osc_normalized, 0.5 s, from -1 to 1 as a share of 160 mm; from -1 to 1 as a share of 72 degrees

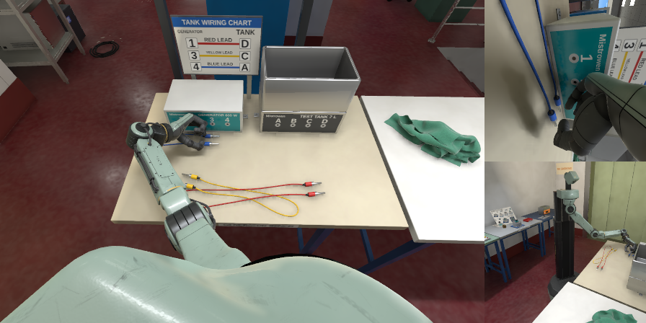R 470 538 36, 48 -60 -64, 81 58 7, 13, tips 22 34 128, 23 79 131, 8 53 90, -13 48 80. Base. Head 39 55. Camera 87 46 741, 45 37 -81, 63 -78 0

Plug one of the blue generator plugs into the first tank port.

[0.027, -0.024, -0.146, 0.057, -0.066, 0.037, 0.77, 0.000, 0.000, 0.000, 0.000, 0.000, 0.000, 0.000, 0.000, 0.000, 0.000, 0.000, 0.000, 0.000, 0.000, 0.000, 0.000, 0.000]
